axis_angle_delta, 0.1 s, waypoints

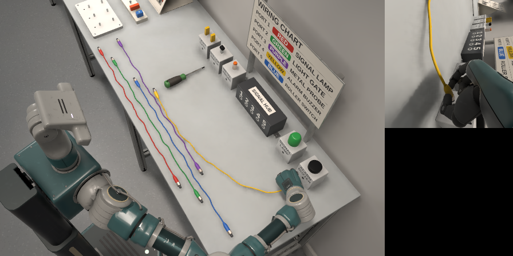R 597 -461 33, 58 -12 -80, 21 98 0, 3, tips 18 34 106, 19 59 108, 6 45 63, -10 43 56, -22 42 51. Base. Camera -29 -582 1300, 37 36 -86, 71 -71 0

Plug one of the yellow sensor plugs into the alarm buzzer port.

position: 1.4 -0.3 -0.2; rotation: -0.92 -0.34 -0.18 0.1; gripper: 0.0; thumb: 0.1 0.7 -0.4; index: 0.1 -0.8 -0.5; middle: 0.0 0.0 0.0; ring: 0.0 0.0 0.0; little: 0.1 -0.1 0.1
base: 0.0 0.0 0.0
